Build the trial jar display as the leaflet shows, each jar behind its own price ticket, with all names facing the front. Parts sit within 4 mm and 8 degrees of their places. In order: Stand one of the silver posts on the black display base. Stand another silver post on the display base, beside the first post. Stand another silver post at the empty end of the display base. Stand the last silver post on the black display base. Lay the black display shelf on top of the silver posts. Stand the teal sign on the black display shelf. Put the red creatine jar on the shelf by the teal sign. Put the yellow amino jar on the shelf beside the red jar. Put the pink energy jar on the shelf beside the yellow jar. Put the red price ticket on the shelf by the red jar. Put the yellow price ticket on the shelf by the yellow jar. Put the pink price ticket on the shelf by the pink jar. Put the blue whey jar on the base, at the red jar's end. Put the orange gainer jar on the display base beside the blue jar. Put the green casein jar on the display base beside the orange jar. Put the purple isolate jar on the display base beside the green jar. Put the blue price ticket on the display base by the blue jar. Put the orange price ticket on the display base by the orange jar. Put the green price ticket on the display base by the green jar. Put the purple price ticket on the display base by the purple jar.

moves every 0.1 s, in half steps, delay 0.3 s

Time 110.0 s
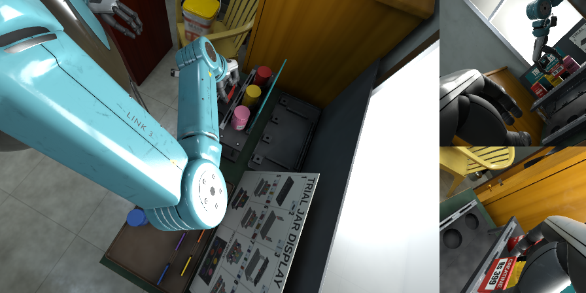C568 R516625348530594484547500588032t515514624i516579625m506543567e490571262 L435622399565574484428567517022t515472625i521435625m504435626e328563418

R552516562
R537514545
R525508528t499505499
R512504513
hold
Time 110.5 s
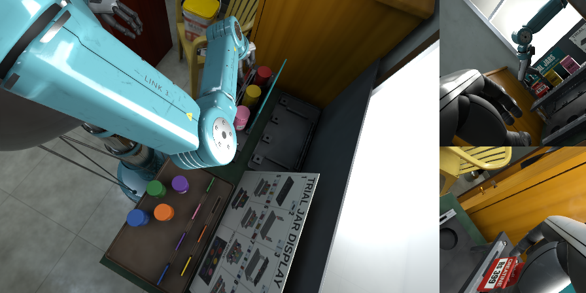C568 R531629369530594484547501588033t517514625i515579626m506544566e495573284 L435622399565574484428567517022t515472625i521435625m504435626e328563418

hold
hold
R499508498500498500500
R502514499
R502518499501498502500
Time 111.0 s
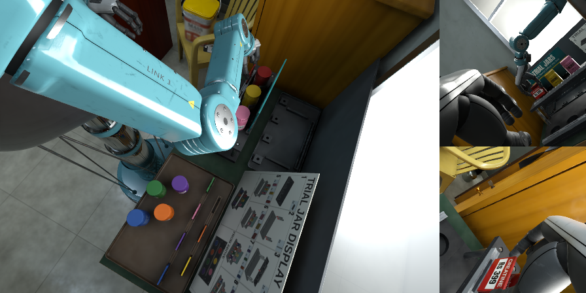C568 R534630373530594484547500588033t516514624i515579626m506544566e495573288 L435622399565574484428567517022t515472625i521435625m504435626e328563418

R500516500
R498516501
R498512501
R500508500
hold
